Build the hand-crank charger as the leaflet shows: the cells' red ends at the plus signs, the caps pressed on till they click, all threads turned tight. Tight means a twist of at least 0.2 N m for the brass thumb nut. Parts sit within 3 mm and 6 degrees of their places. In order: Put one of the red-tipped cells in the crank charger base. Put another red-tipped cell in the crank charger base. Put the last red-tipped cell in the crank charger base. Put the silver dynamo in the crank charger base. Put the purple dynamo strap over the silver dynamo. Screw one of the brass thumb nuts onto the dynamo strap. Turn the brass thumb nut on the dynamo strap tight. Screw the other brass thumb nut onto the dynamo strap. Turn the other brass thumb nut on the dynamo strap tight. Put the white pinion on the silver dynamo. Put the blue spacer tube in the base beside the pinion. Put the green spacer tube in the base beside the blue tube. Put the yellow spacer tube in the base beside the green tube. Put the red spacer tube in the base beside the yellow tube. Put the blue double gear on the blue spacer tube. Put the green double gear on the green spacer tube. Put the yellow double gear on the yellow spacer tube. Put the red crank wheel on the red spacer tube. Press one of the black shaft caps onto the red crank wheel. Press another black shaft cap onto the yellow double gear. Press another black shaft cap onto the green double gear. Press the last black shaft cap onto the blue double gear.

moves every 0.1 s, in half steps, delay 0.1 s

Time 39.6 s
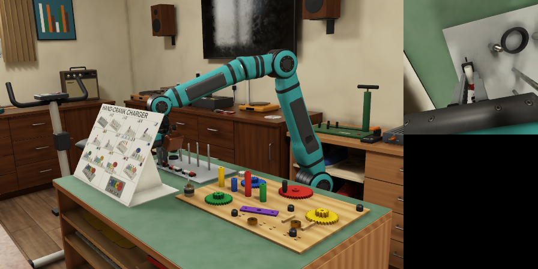C513 R457608610500600500575500566013

hold
hold
R503498500
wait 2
R502498501500500500510
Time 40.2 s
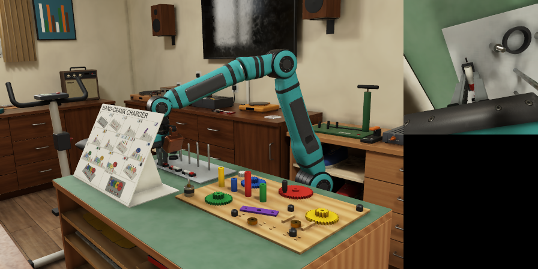C513 R457609610500600500575500566013

R502498501500500500509
hold
hold
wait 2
R503470500
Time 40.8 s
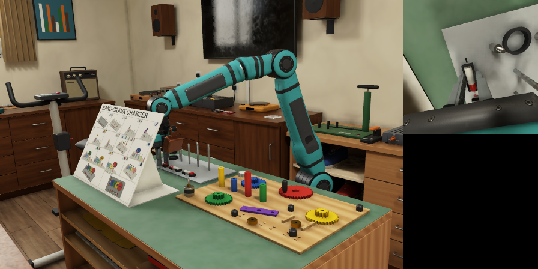C513 R457609611500600500575500566022

R507444492500502500503
R523422464500506500500
R542420430500514500504
R564436391500520500500
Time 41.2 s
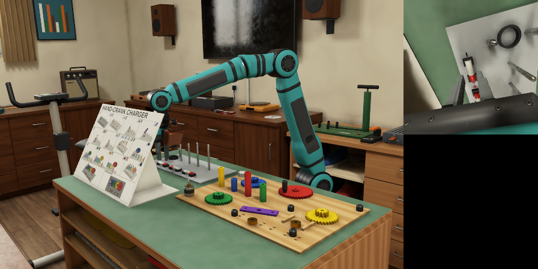C513 R460599606500600500577500563029

R576452366500526500504
R586466352500528500500
R587470346500528500504
R589470345499530502500
